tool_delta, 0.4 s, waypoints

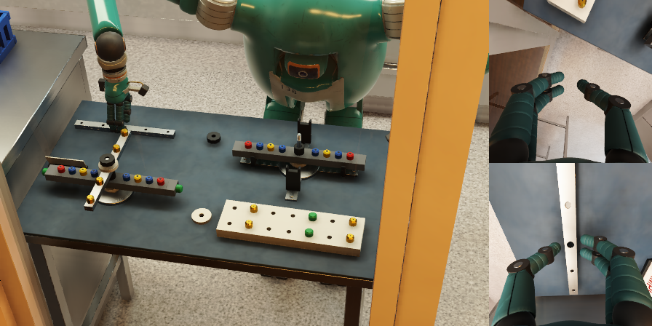R -360 1275 1605, 0 100 0, -21 0 -98, 29, tips 0 -24 146, 12 23 146, -12 22 147. L 327 1152 1235, -1 100 -3, -16 3 99, 19, tips 0 19 145, 12 -17 147, -12 -17 146. Base. Camera 1303, -2 66 75, 100 4 0

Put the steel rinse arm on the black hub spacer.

R500500510500500500474t500510500i500493500m500492500 L500500500500500500501t500500500i500500500m500500500 B500500500
